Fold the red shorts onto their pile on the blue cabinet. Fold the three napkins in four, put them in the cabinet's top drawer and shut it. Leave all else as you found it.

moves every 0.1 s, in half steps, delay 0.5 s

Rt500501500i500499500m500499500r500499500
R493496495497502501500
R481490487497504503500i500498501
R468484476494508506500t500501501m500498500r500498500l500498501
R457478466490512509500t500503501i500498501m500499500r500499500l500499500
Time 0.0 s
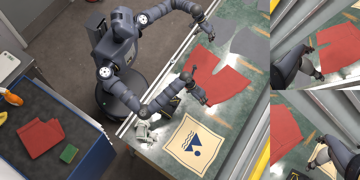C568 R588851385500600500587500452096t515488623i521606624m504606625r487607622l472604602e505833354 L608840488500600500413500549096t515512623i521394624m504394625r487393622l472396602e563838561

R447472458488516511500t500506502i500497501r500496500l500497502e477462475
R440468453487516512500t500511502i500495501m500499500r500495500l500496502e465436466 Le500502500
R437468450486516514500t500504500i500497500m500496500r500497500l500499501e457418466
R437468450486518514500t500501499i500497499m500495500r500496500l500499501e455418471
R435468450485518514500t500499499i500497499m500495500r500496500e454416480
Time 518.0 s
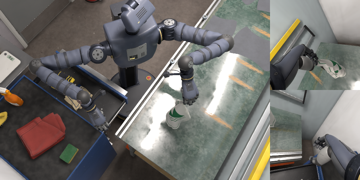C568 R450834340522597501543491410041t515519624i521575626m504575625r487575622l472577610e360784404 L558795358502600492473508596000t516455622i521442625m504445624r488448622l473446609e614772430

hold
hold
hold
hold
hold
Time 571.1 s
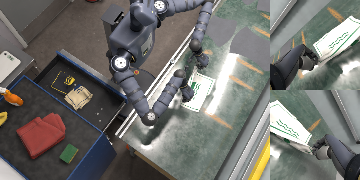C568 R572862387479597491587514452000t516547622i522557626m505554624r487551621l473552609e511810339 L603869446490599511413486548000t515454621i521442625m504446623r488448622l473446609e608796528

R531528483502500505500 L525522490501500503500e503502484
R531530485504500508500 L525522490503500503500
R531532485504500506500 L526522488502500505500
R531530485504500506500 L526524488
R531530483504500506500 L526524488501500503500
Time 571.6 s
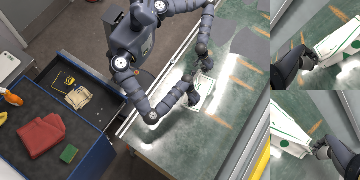C568 R582868383476597493586518453000t516547622i522557626m505554624r487551621l473552609e514812341 L611873442488598513414483548000t515454621i521442625m504446623r488448622l473446609e609797525

R533530484504500508500 L526522488502500505500
R531530483504500508500 L526524488502500505500
R533528486504500508500 L527524488502500505500
R533526484504500508500e527502525 L527522488502500505500
R531522483504500506500 L526518488
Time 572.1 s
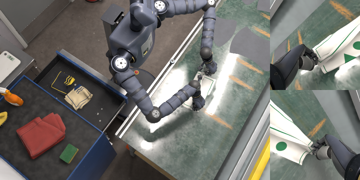C568 R589876379471596496585524453000t516547622i522557626m505554624r487551621l473552609e518815344 L617879440484598514414479547000t515454621i521442625m504446623r488448622l473446609e610798521

R529518485 L523514489502500501500
R522514491501500503500 L518510491
R515510493 L513508494500500500500
R508504496 L508504496
hold
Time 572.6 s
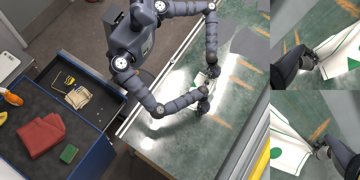C568 R599885374462593500582534455000t516548622i522557626m505554624r487551621l473552609e524817350 L625885436479596517416474547000t515454621i521442625m504446623r488448622l473446609e611801515

L498498499500500500500
hold
L500500500
Lt503485493i499513495m501503499
Rt501507497i499490496m500497499r500501500l499502500 Lt502488495i499512496m501502500
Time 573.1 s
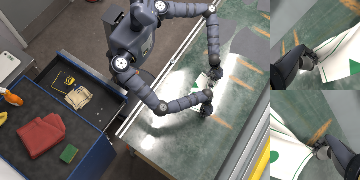C568 R604887372461592502582536455000t516548621i522557626m505554624r487551621l473552609e528818354 L629888434479596518416473547000t515454621i521442625m504446623r488448622l473446609e611803512

Rt499496501i499496498m500502501r500505500l500505500 Lt502489495i499511496
Rt499489503i499500499m500504501r500508500l500507500 Lt502493498i499509498m500501500r500498500l500498500
R501500498t499488503i499501499m500505501 Lt501503501i500503499m500498501r500496500l500495500
Rt499489503l500505500 Lt500509503i499500500m500497501r500494500l500494500
Rt500495500 Lt500510502i500499500m500496501r500495500l500495500
Rt500499500m499500500 Lt501509502
Rt500498499i500503500m500502500r500503500l500503500 Lt500506500i500496500m500496500r500496500l500496500
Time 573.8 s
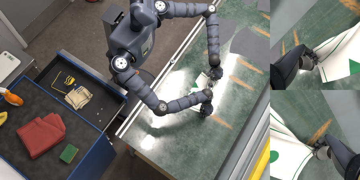C568 R603887372461592501582536455000t516547622i521557626m504554624r487552621l472553609e528818354 L629888434479596518416473547000t515454622i521443625m504446624r488448622l473446609e611803512

Rt500498500l500503500 L502498501
Rt500496500i500504500m500504500r500505500l500504500 Lt500503500i500497500m500497500r500496500l500496500
R503498499t500496500i500504500m500504500r500504500l500504500 L503496499t500504500i500496500m500496500r500496500l500496500
Rt500496500i500504500m500504500r500504500l500504500 L504496499t500504500i500496500m500496500r500496500l500496500
R506494496499500497500t500495500i500505500m500505500r500504500l500505500 L506492502t500505500i500494500m500495500r500495500l499495500
